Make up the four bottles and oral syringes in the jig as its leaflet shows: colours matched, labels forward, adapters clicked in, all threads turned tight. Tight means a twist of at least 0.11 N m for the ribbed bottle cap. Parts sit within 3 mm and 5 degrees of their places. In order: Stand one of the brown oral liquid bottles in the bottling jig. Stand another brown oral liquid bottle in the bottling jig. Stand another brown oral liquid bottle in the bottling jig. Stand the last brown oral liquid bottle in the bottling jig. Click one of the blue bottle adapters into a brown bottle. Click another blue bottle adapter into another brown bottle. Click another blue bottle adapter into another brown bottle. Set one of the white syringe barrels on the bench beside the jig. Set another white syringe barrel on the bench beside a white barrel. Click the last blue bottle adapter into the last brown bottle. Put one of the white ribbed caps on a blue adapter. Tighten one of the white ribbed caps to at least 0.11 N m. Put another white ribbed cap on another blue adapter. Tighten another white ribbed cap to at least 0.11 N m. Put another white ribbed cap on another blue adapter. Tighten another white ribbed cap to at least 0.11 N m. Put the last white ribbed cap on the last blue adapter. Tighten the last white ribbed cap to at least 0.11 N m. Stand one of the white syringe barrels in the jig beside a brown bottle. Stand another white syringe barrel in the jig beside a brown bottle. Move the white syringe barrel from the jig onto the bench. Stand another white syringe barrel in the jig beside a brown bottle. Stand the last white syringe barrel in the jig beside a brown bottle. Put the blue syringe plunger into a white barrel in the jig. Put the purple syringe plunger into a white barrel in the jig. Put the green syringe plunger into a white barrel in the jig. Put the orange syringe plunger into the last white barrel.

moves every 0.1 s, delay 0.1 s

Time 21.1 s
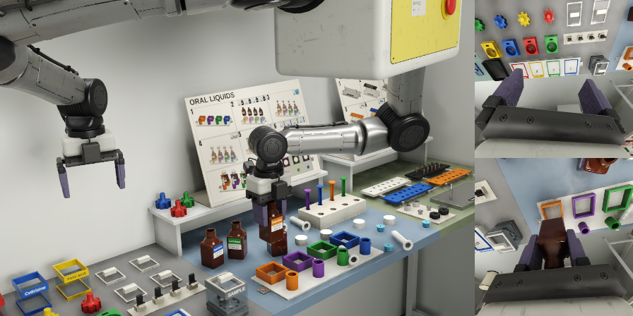C517 R513630534500600500579500561042e592577552 L425588496500600500593500537094e415506423

R500534500500500500500
R500519500
R500506500
hold
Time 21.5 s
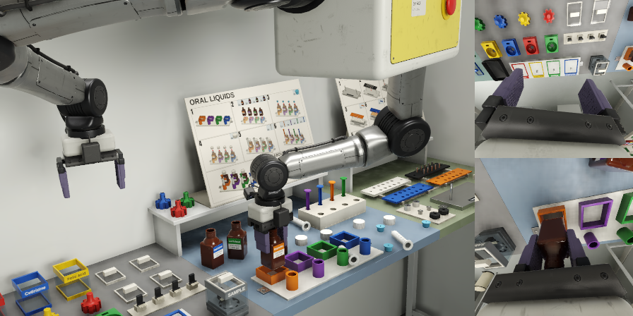C517 R513642533500600500579500561042e591578549 L425588496500600500593500537094e415506423

hold
hold
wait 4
R499501502
R498503503
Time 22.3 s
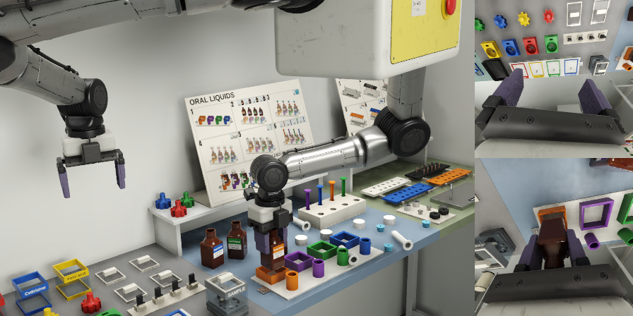C517 R513642534500600500579500561042e591578549 L425588496500600500593500537094e415506423

R498503502
R499503500
R500507500
R501511500
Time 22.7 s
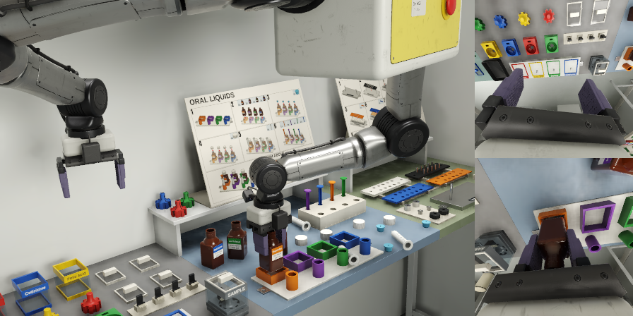C517 R512644534500600500579500561042e590579549 L425588496500600500593500537094e415506423

R501512500
R500511501
R499508500
R499505500
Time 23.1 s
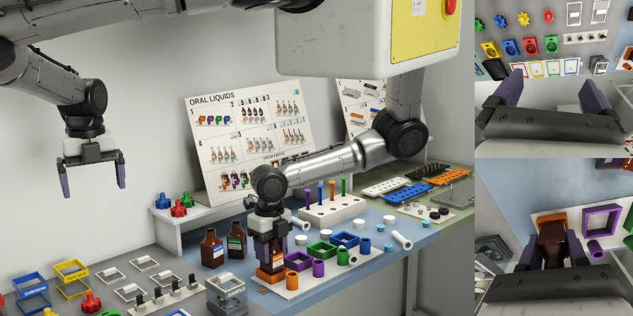C517 R513649534500600500579500561042e589579548 L425588496500600500593500537094e415506423

hold
hold
R500500501500500500514
hold
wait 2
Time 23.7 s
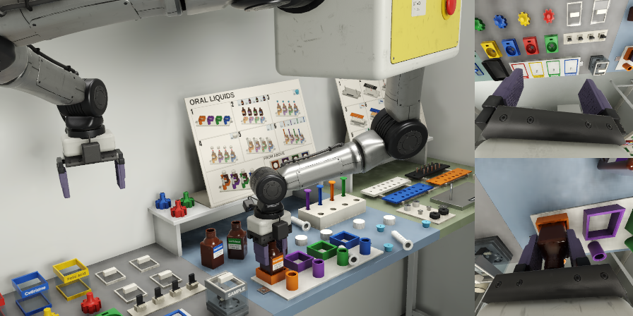C517 R512649534500600500579500561042e589579548 L425588496500600500593500537094e415506423

hold
hold
hold
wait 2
R500486499
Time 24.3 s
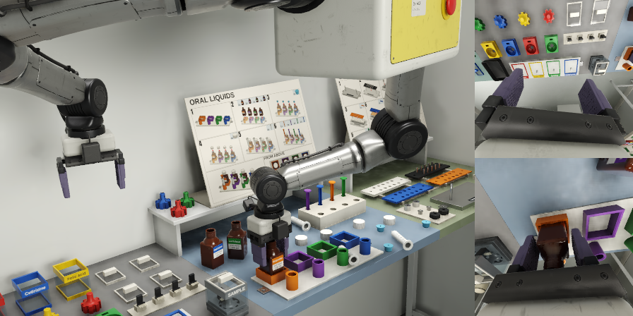C517 R512649534500600500579500561056e589579548 L425588496500600500593500537094e415506423

R500471500500501500504
R499462503500503500500e505495511
R496463507500507500500
R487473521500518500500
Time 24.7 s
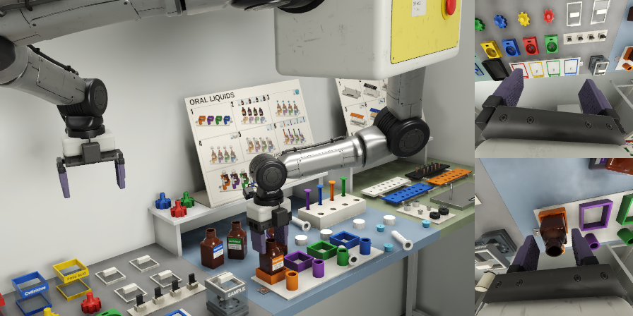C517 R512639535500600500580500560056e591578550 L425588496500600500593500537094e415506423

R479486535500529500500
R473493543500534500500
R473495544500534500500
R474496543500533500500
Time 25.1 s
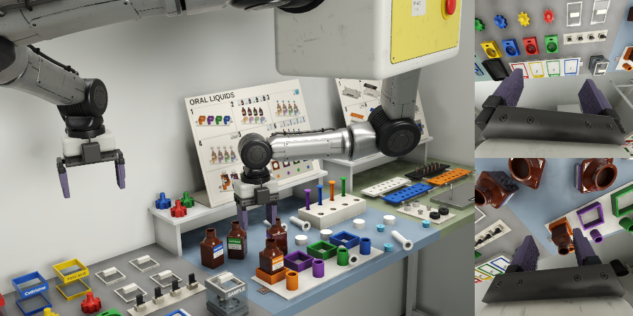C517 R504631547500600500596500527060e585578550 L425588496500600500593500537094e415506423

R476498541500532500500e472498502
R481504531500526500500
R488510520500518500500
R495509508501509500500
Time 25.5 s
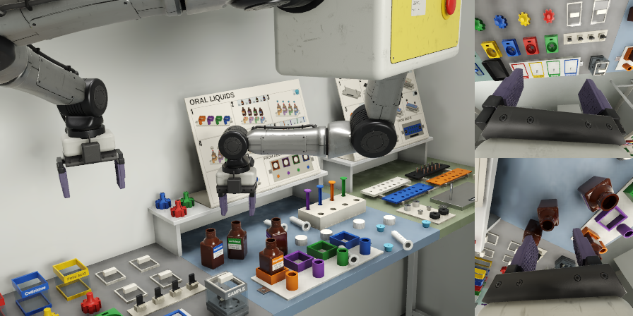C517 R493632564500600499598500479060e572578550 L425588496500600500593500537094e415506423

hold
hold
R500500500
R500502500
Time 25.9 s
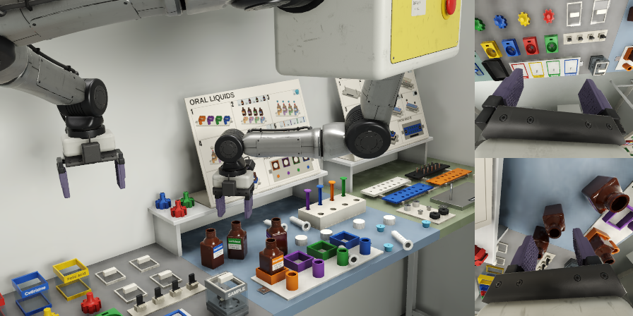C517 R492633566500600500596500474060e572578549 L425588496500600500593500537094e415506423

R500511500
R500522500
R501528500500501500500
R501528501
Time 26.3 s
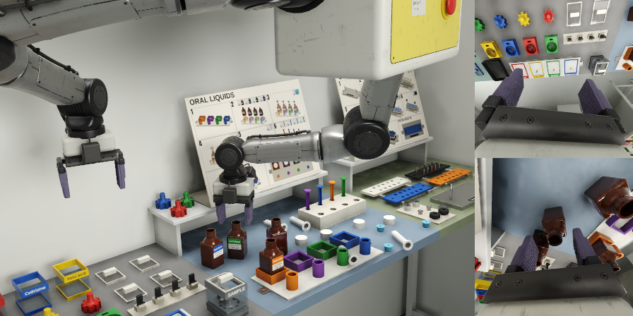C517 R492641566500600500596500473060e570578548 L425588496500600500593500537094e415506423

R500527501
R500524500500500501500
R500514500
R500505500
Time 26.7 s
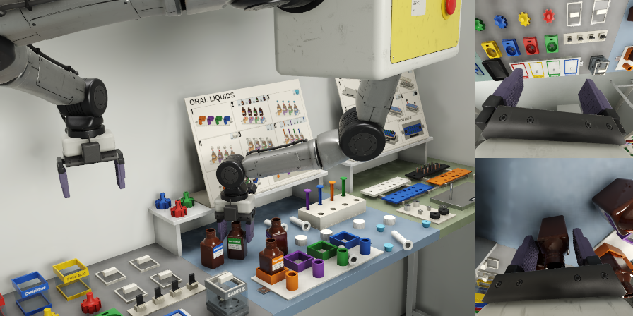C517 R493651566500600500596500473060e567579546 L425588496500600500593500537094e415506423

hold
R500500500500500500460
R500500500500500500460
R500500500500500500460
hold
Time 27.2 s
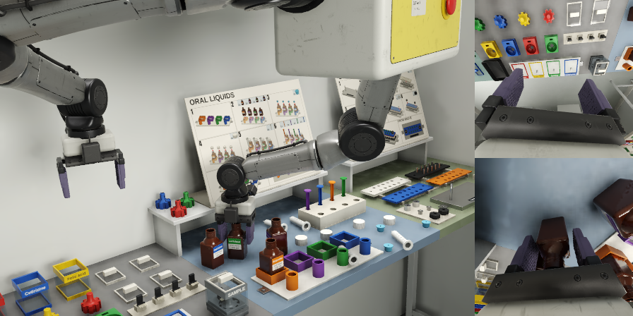C517 R492651566500600500596500473055e567579546 L425588496500600500593500537094e415506423

R500499500500500500460
R500499500500500500460
R500500500500500500490
R500500500500500500490
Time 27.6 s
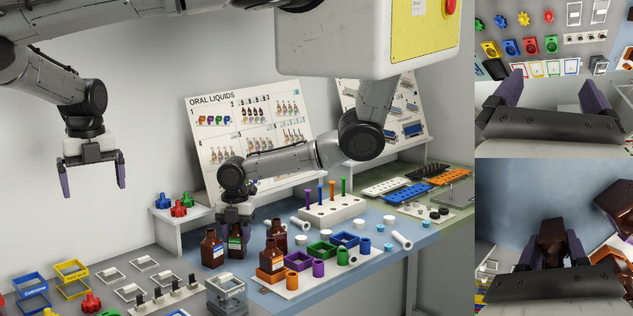C517 R492651566500600500596500473042e567579546 L425588496500600500593500537094e415506423

R500500500500500500490
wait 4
R500483500
R500465500e511499508
R500451501e513498511
R502446501499499499500
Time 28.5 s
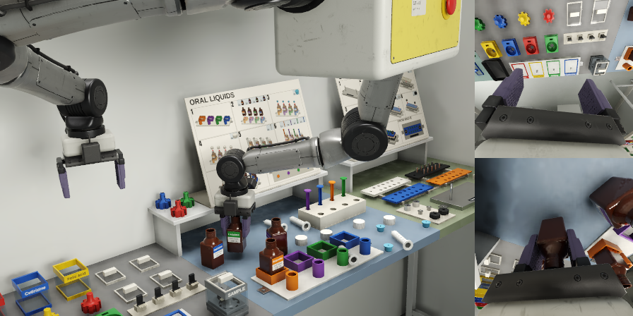C517 R492644566499600500596501473042e570578547 L425588496500600500593500537094e415506423

R511448498499494499500
R523456497500488500500
R540475495500481500500
R552491493500475499500
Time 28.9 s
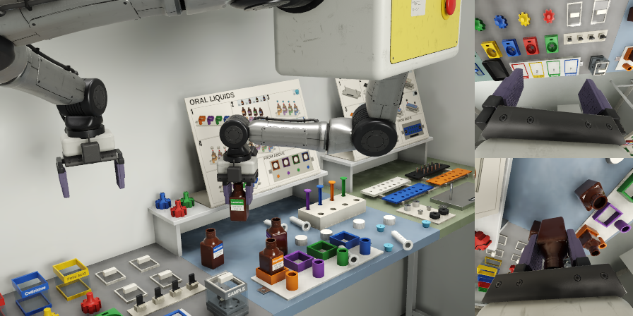C517 R499621565499600500599501485042e583577554 L425588496500600500593500537094e415506423

R558500491500472499500e560486516
R558501491500472500500
R557501492500472500500
R557502492499472499500
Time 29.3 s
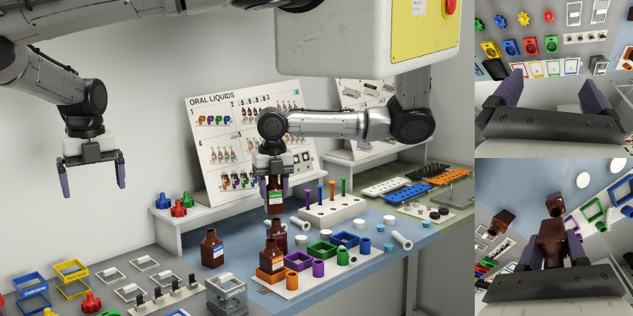C517 R523620562499600500597501525042e608570561 L425588496500600500593500537094e415506423

R554507492499473499500
R548514493500476500500
R531529495500485500500
R514541498500494500500
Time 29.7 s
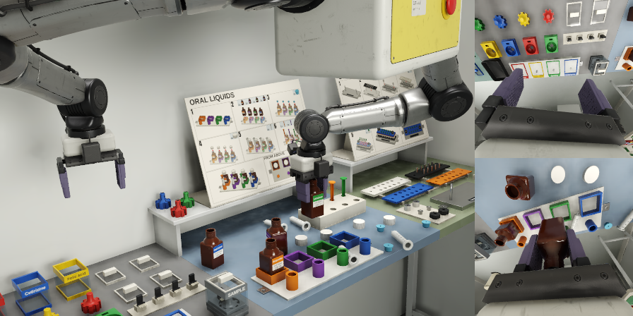C517 R545625560500600500581500559042e624560564 L425588496500600500593500537094e415506423

R502542499500498500500
R500535500
R500519501
R500506501
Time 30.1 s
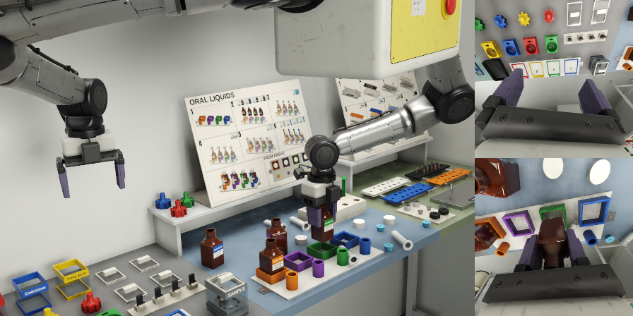C517 R547641560500600500579500561042e622564560 L425588496500600500593500537094e415506423

hold
hold
R499502500500501500500
R499506500
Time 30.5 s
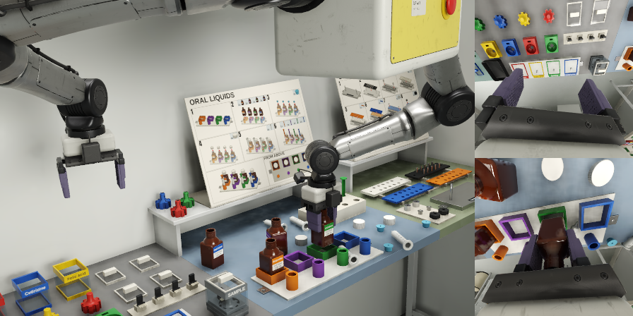C517 R547642560500600500579500561042e622564560 L425588496500600500593500537094e415506423

R499509500
R500511500
R500512500
R500511499
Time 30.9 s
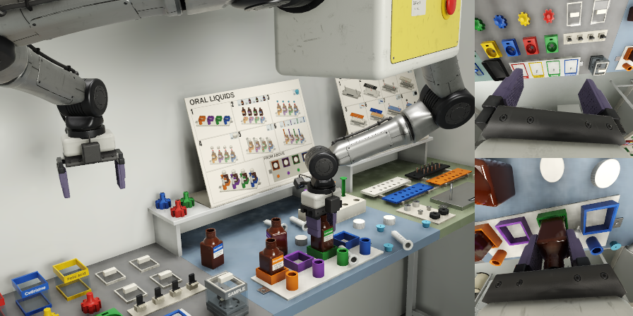C517 R546647560500600500580500561042e620566559 L425588496500600500593500537094e415506423

R500508500
R500505500
R500502500
hold
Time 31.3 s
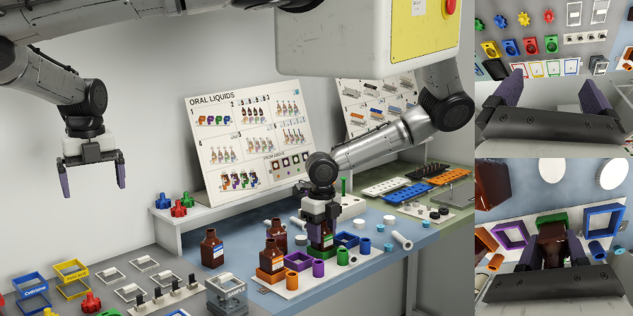C517 R546650560500600500579500561042e619567558 L425588496500600500593500537094e415506423

hold
hold
R500500500500500500514
hold
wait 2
